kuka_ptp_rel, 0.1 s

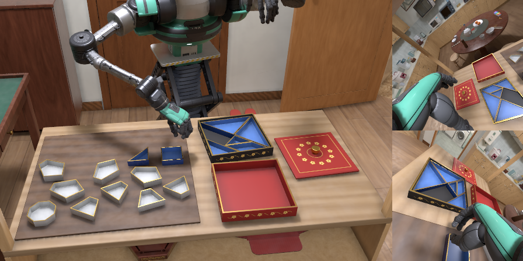R joints 72 63 -78 98 99 -50 -35, 508 -215 83, 1 0 -100, 50 87 0, 13, tips 15 33 124, 24 61 126, 6 61 125, -10 40 66, -21 39 60. L joints 110 31 -57 99 74 -113 60, 459 86 474, 0 0 -100, -100 0 0, 96, tips 15 12 123, 21 -106 124, 4 -106 125, -13 -107 122, -28 -104 102. Torso joints 281. Base. Camera 1646 -592 965, -76 29 -59, 36 93 0

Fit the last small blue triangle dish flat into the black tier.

R: PTP_REL {A1 -0.09, A2 1.31, A3 -0.22, A4 0.90, A5 -2.47, A6 1.38, A7 4.82}
